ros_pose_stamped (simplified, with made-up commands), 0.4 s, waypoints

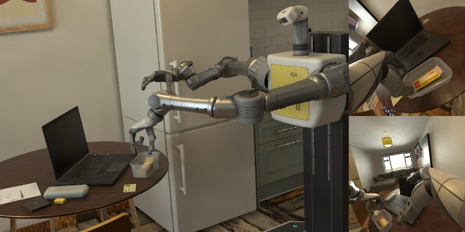R 503 -431 285, 59 61 -53, 81 -40 44, 104, tips 9 -10 133, 25 112 135, 7 113 135, -11 113 131. L 717 -196 103, 5 2 -100, -73 68 -3, 27, tips 14 -21 134, 16 -81 136, 7 -47 78, -11 -43 69. Camera 1457 1413 670, -47 -85 -24, -86 50 -8
right_pose: {position: {x: 0.5025, y: -0.4306, z: 0.2854}, orientation: {x: -0.684, y: -0.545, z: -0.480, w: 0.064}}
right_gripper: {position: 0.1037}
right_thumb: {thumb_x: 0.0088, thumb_y: -0.0099, thumb_z: 0.1331}
right_index: {index_x: 0.0249, index_y: 0.1122, index_z: 0.1349}
right_middle: {middle_x: 0.0065, middle_y: 0.1127, middle_z: 0.1354}
right_ring: {ring_x: -0.0114, ring_y: 0.1131, ring_z: 0.1314}
left_pose: {position: {x: 0.7170, y: -0.1962, z: 0.1031}, orientation: {x: -0.400, y: 0.916, z: -0.003, w: 0.027}}
left_gripper: {position: 0.0267}
left_thumb: {thumb_x: 0.0137, thumb_y: -0.0209, thumb_z: 0.1341}
left_index: {index_x: 0.0161, index_y: -0.0808, index_z: 0.1356}
left_middle: {middle_x: 0.0067, middle_y: -0.0468, middle_z: 0.0776}
left_ring: {ring_x: -0.0109, ring_y: -0.0434, ring_z: 0.0689}

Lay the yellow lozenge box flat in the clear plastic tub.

right_pose: {position: {x: 0.5023, y: -0.4298, z: 0.2859}, orientation: {x: -0.685, y: -0.545, z: -0.480, w: 0.064}}
left_pose: {position: {x: 0.6913, y: -0.1782, z: 0.1591}, orientation: {x: -0.442, y: 0.889, z: -0.102, w: 0.061}}
left_gripper: {position: 0.0332}
left_thumb: {thumb_x: 0.0128, thumb_y: -0.0157, thumb_z: 0.1341}
left_index: {index_x: 0.0161, index_y: -0.0862, index_z: 0.1356}
left_middle: {middle_x: 0.0067, middle_y: -0.0474, middle_z: 0.0790}
left_ring: {ring_x: -0.0110, ring_y: -0.0431, ring_z: 0.0713}
